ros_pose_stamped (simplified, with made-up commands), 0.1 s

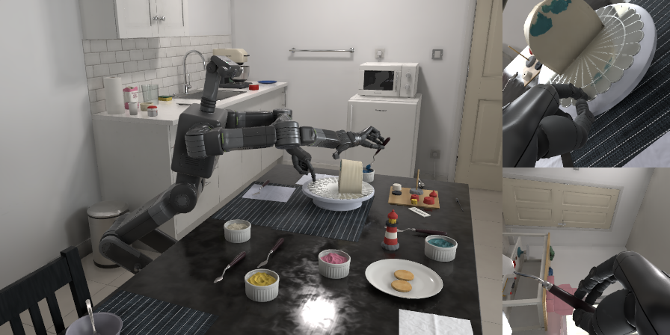R 821 78 179, 92 1 -40, 18 88 43, 9, tips 15 35 124, 24 57 125, 6 59 125, -10 43 56, -22 42 51. L 466 -47 74, 1 0 -100, -92 38 -1, 0, tips 33 -78 95, 29 -110 121, 6 -40 64, -10 -38 59, -22 -38 54. Base. Camera 363 -1831 664, -6 95 -29, 100 5 -2
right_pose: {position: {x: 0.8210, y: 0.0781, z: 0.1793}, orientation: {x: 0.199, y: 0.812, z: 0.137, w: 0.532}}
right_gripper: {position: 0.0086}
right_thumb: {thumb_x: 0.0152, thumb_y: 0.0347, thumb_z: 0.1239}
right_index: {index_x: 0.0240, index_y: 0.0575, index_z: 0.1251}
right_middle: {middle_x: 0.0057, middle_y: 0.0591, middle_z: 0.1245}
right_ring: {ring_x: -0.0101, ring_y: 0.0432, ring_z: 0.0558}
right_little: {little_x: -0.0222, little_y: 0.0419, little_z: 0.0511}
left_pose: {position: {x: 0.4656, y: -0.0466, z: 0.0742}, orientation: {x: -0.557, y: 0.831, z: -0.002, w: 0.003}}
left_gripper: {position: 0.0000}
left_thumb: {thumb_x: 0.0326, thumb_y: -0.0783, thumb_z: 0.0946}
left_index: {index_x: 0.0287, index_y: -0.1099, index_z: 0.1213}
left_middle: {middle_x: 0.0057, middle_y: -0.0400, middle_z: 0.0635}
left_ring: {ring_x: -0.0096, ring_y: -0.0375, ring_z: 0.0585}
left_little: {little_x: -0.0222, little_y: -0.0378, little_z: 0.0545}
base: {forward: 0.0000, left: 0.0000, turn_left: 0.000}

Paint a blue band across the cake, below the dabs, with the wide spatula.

right_pose: {position: {x: 0.8143, y: 0.0653, z: 0.2129}, orientation: {x: 0.191, y: 0.811, z: 0.150, w: 0.533}}
right_gripper: {position: 0.0000}
right_thumb: {thumb_x: 0.0174, thumb_y: 0.0490, thumb_z: 0.1190}
right_index: {index_x: 0.0224, index_y: 0.0496, index_z: 0.1222}
right_middle: {middle_x: 0.0057, middle_y: 0.0532, middle_z: 0.1220}
right_ring: {ring_x: -0.0103, ring_y: 0.0435, ring_z: 0.0556}
right_little: {little_x: -0.0216, little_y: 0.0415, little_z: 0.0511}
left_pose: {position: {x: 0.4650, y: -0.0462, z: 0.0722}, orientation: {x: -0.557, y: 0.831, z: 0.002, w: 0.002}}
left_thumb: {thumb_x: 0.0334, thumb_y: -0.0777, thumb_z: 0.0947}
left_index: {index_x: 0.0285, index_y: -0.1078, index_z: 0.1220}
left_ring: {ring_x: -0.0096, ring_y: -0.0375, ring_z: 0.0584}
left_little: {little_x: -0.0220, little_y: -0.0371, little_z: 0.0547}
